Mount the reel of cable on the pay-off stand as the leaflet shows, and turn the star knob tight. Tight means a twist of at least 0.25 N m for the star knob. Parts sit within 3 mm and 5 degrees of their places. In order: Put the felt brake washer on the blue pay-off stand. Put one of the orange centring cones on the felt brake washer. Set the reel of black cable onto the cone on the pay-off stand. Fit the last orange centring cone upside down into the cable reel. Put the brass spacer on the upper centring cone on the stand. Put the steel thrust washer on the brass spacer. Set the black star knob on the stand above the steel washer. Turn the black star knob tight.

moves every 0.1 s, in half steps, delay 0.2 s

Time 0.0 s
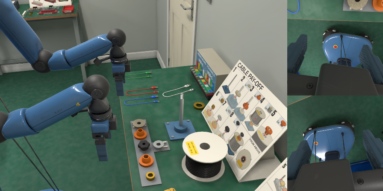C533 R463665428500600500499500400094e388629416 L470665521500600500499500400094e393627520

hold
B501500501
B505499502
L500500500 B510497504
B514495506
B518494507
B523494509
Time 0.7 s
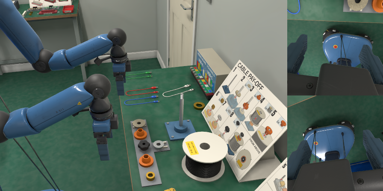C533 R466664429500600500500500400094e392629416 L472664521500600500500500400094e396627519

B527493510
B529492511
B531491513
B533491514
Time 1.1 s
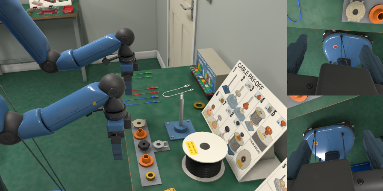C533 R478665429500600500503500400094e405629414 L482665522500600500503500400094e406627518

B534491514
B534490514
B533490514
B532491513
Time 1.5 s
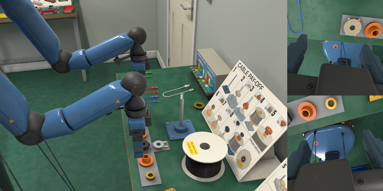C533 R494665431500600500507500400094e422629413 L494665524500600500507500400094e419627516

B531492512
B529492511
R498498500 B526493510
B522494509
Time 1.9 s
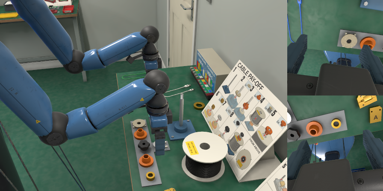C533 R510665433500600500511500401094e438629413 L506665526500600500511500401094e430627516

B518495508
B514496506
B509497504
B504498502
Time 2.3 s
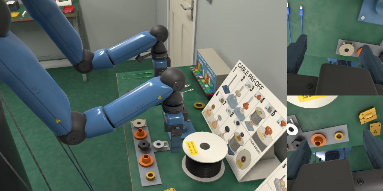C533 R520665435500600500514500401094e447629413 L513665528500600500514500401094e438627516

hold
hold
hold
hold
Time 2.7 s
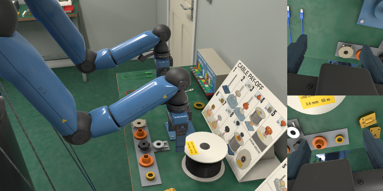C533 R522665436500600500514500401094e448629413 L514665528500600500514500401094e438627516

hold
R498502500 L498502498500500498500
R494504501502498498500 L495504495499502496500
R489508504503496493500 L491508494499504494500
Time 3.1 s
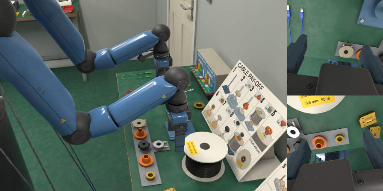C533 R521665436500600500514500401094e448629413 L514665528500600500514500401094e438628515

R485512505502496491500 L488512492500506492500
R483516506504496489500 L484516491499506488500
R483520508505494487472 L483520489499508486474
R481524508505492485500 L479526486499510484500
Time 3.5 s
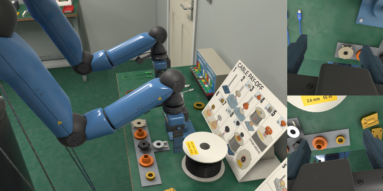C533 R519667437505600502517501401094e442632411 L512667527505600499511499401094e432630514

R480526510506492482500 L476528485498512482500
R476530511508492480500 L474528485498512480500
R472532512508490480500 L472530485497512478500
R470530514508490480500 L470530482497512478500
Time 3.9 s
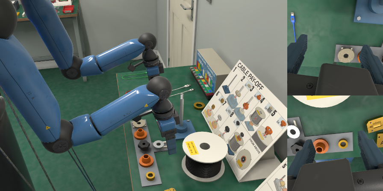C533 R515673439517598507523503403066e430634407 L508673524518598497502497400084e418634512

R468530515508490478500 L469530480497514478500
R470534512508490478500 L470532482497514476500
R472536512508490478500 L470536484497514476500
R470534512508490478500 L470534484499514476500
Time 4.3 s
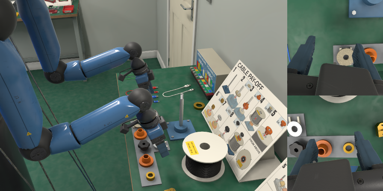C533 R508680442532594514531504405066e415635402 L501680520534594492492495400068e401635509

R468530515508490478500 L470530482499514476500
R470528514508490478500 L469528480497514478500
R472528512508490480500 L471526480497512478500
R474526512508490480500 L474524481497510478500
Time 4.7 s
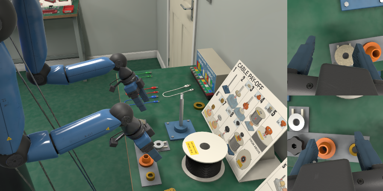C533 R502687445545586522538503408066e403634395 L494687516549586486480496402068e386634506

R476524511506492482500 L476524483498510480500
R477522509507492484500 L479522486499510484500
R481520508505492487500 L481518488499510486500
R485518507504494489500 L483514487499508488500
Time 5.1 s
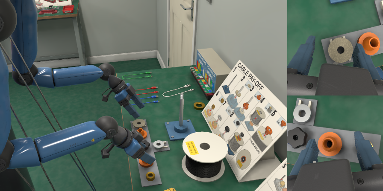C533 R496693448556578529545501411066e396632389 L489692512560577480471498404068e377632502

R489514506504496491500 L486512491498506490500
R491508504503498493500 L491510494498504492500
R495504503501498496500 L495506497
R496502503 L498504498500502498500
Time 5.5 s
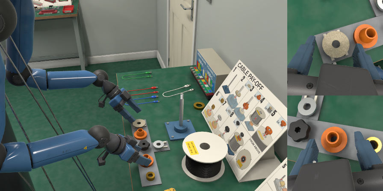C533 R493696449560572534549500413066e393631387 L485696510565572476466500406068e374630500

hold
hold
hold
R502500500
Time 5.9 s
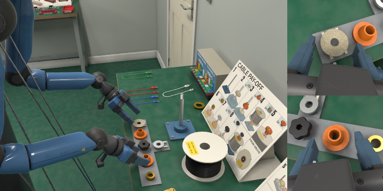C533 R493697450561571534549500413066e393631387 L485696510566571475465500406068e374630500

R504502501 L502502498
R507506503 L505506497
R509510504 L508510498
R509512506 L510510498
R509512506 L513512495
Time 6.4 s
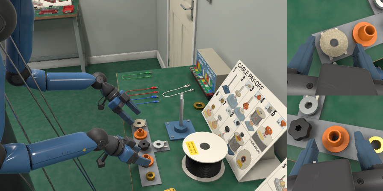C533 R494698450561571535549500413066e395631388 L485697509566571475465500406068e375631501

R510512508 L513512495
R510512508502500500500 L512512498
R509510506 L512510498
R509510502 L509508496
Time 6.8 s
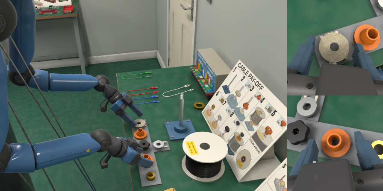C533 R496701452561571535549500413066e397632390 L488700508566571475465500406068e377632502

R507506503 L505508497
R504504501 L504504497500498500500
hold
hold
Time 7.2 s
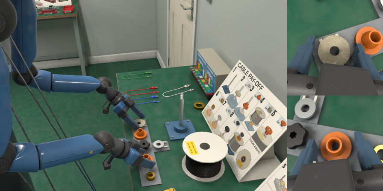C533 R498703452561571535549501413066e399633391 L490702508566571475465500406068e379632503

L500500500
R498500500500500498479 L500500500500500500479
hold
R500500500
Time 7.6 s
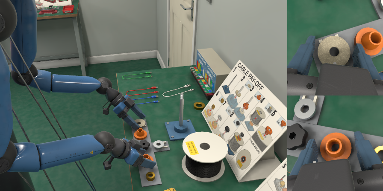C533 R498703452561571535549500413066e399633391 L490702508566571476466500406068e379632503

hold
hold
hold
hold
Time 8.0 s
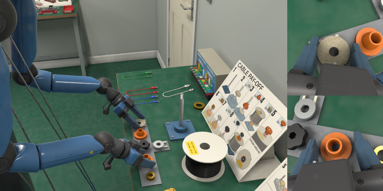C533 R498703452562570535549500413053e399633391 L490702508566571476466500406056e379632503

hold
hold
R500500500500500500490
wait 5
L500498500
L502494500
L502488500
L500484498
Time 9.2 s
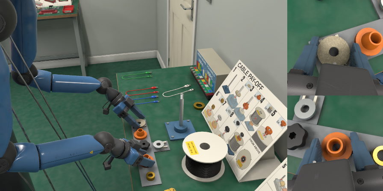C533 R498703452562570535549500413052e399633391 L490702508566571476466500406056e379632503

L500480498
L500476500
L504474499
L508474498
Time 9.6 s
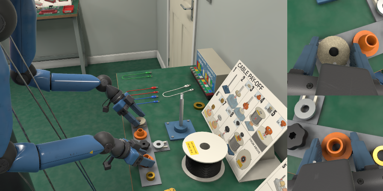C533 R498703452562570535549500413052e399633391 L490697507566571476466500406056e377632503

L510468498
L514460497
L521454494
L529448492
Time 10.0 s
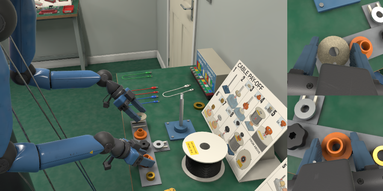C533 R498703452562570535549500413052e399633391 L492690507566571476466500406056e377632504

L535442491
L539436490
L543430489
L547430490
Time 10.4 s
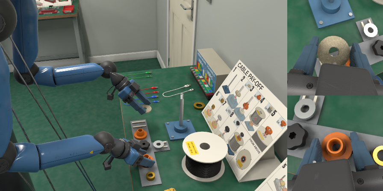C533 R498703452562570535549500413052e399633391 L500677505566571476466500406056e382633506

L549434490
L547442490
L545452491
L543462491
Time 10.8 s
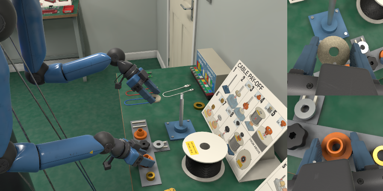C533 R498703452562570535549500413052e399633391 L510663502566571476466500406056e392635508

L541472491
L543482491
L545484491
L545484491
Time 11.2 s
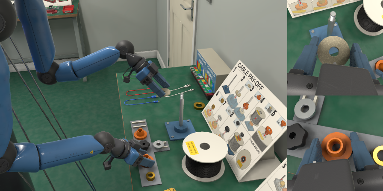C533 R498703452562570535549500413052e399633391 L520656500566571476466500406056e403635509

L543484493
L540486494
L534492495
L527494494
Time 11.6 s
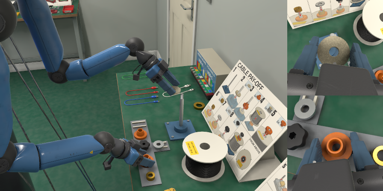C533 R498703452562570535549500413052e399633391 L529653498566571476466500406056e414635510

L520500496
L514504497
L511508496
L511510496
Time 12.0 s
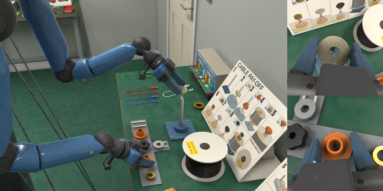C533 R498703452562570535549500413052e399633391 L534653497566571476466500406056e418634510

L508510498
L502506502
hold
L500500500
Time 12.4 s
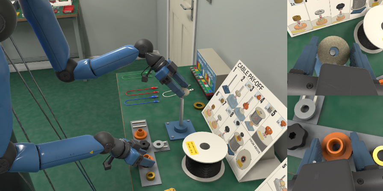C533 R498703452562570535549500413052e399633391 L536655497566571476466500406056e419634510

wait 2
L500502500
L498504500
L498506500
L498506500
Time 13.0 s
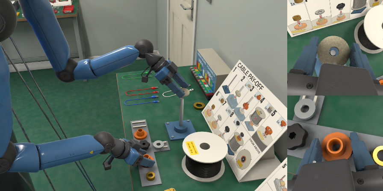C533 R498703452562570535549500413052e399633391 L536656497566571476466500406056e419634510

L498508498
L500510500
L500512500
L500514500
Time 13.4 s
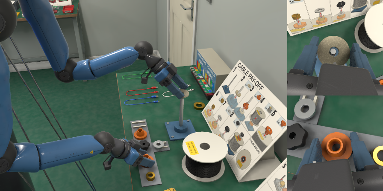C533 R498703452562570535549500413052e399633391 L535658497566571476466500406056e418634510

L500516498
L500518498
L500518500
L498520500
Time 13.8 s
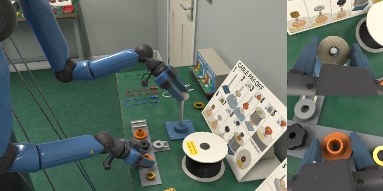C533 R498703452562570535549500413052e399633391 L535661497566571476466500406056e418634510

L498522500
L498524500
L498528498
L498526500
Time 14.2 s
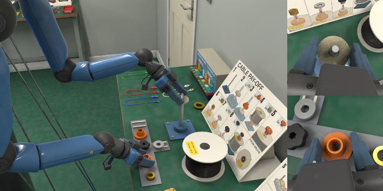C533 R498703452562570535549500413052e399633391 L536666497567570476466500406056e417634510

L498528500
L498532500
L498534500
L498534500
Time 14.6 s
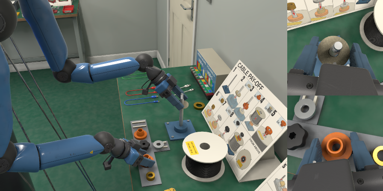C533 R498703452562570535549500413052e399633391 L536673497567570476466500406056e416634510

L496538501
L496538501
L496538501
L496538501
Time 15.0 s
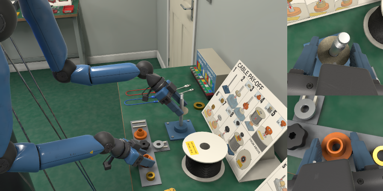C533 R498703452562570535549500413052e399633391 L536681497567570476466500406056e416634510

L498538500
L498536500
L500532500
L500530500
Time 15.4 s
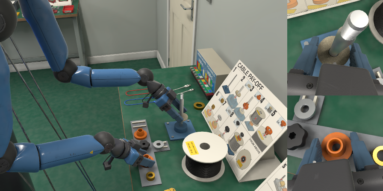C533 R498703452562570535549500413052e399633391 L536689497567571476466500406056e418634510

L502526500
L502524500
L500518500
L498514500
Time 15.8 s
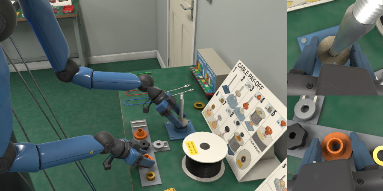C533 R498703452562570535549500413052e399633391 L536695497566571476466500406056e419634510

L500508500
L500504500
hold
hold
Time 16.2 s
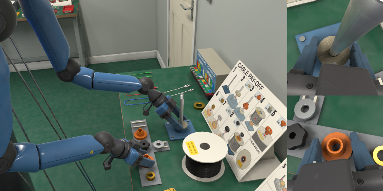C533 R498703452562570535549500413052e399633391 L536698497566571476466500406056e420634510

L500500500500500500516
hold
hold
hold
hold
